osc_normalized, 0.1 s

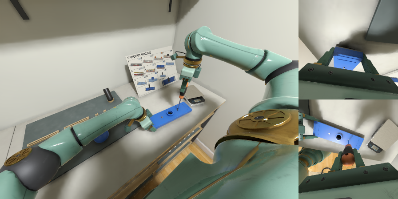R 373 -430 213, 1 -1 -100, 41 -91 1, 31. L 400 -241 28, -7 -43 -90, 99 -15 0, 79. Base. Head -37 44. Camera 154 -49 521, 57 -43 -70, -60 -80 0

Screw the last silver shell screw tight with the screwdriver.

[0.004, 0.000, -0.008, 0.001, -0.001, -0.168, 0.60, 0.000, 0.000, 0.000, 0.000, 0.000, 0.000, -0.26, 0.000, 0.000, 0.000, 0.000, 0.000]
